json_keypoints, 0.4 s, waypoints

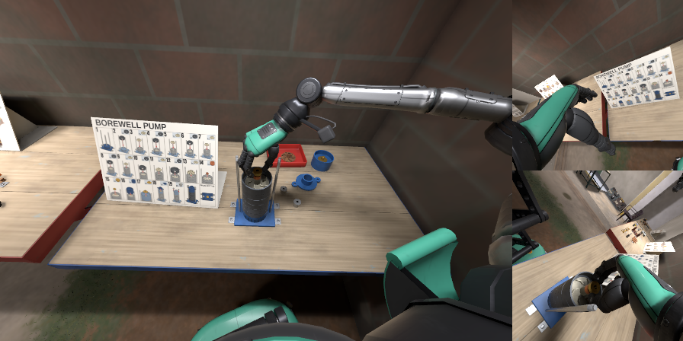R 429 -158 972, 8 4 -100, -3 100 3, 27, tips 15 26 124, 24 68 125, 6 67 125, -10 40 66, -21 39 59. L 426 245 1210, 0 0 -100, -100 0 0, 96, tips 15 12 123, 21 -106 124, 4 -106 125, -13 -107 122, -28 -104 102. Base. Head -20 40. Camera 129 -31 1308, 64 -26 -72, -34 -94 4
{"right": {"points": [420.1, -162.1, 1091.7, 430.0, -180.9, 971.4, 428.4, -134.4, 972.9], "thumb": [15.1, 26.0, 123.9], "index": [23.9, 68.1, 125.2], "middle": [6.0, 67.1, 125.2], "ring": [-10.1, 40.2, 66.0], "little": [-21.2, 39.1, 59.2]}, "left": {"points": [425.6, 244.9, 1330.2, 368.0, 245.4, 1210.0, 484.0, 245.5, 1210.4], "thumb": [15.1, 12.0, 123.1], "index": [21.1, -105.7, 124.2], "middle": [4.0, -106.2, 125.3], "ring": [-12.5, -106.9, 121.5], "little": [-28.1, -104.4, 102.2]}, "base": [0.0, 0.0, 0.000], "head": [-0.349, 0.699]}

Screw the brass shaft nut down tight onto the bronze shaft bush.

{"right": {"points": [429.0, -167.3, 1091.9, 450.3, -169.7, 971.4, 410.4, -143.9, 973.3], "thumb": [14.7, 25.7, 124.0], "index": [23.8, 68.2, 125.2], "middle": [6.3, 69.0, 125.0], "ring": [-10.1, 40.3, 65.9], "little": [-20.9, 39.0, 59.3]}, "left": {"points": [425.1, 246.8, 1330.5, 367.1, 246.8, 1210.5, 483.1, 246.8, 1210.5]}, "base": [-0.6, 0.1, 0.000], "head": [-0.345, 0.696]}
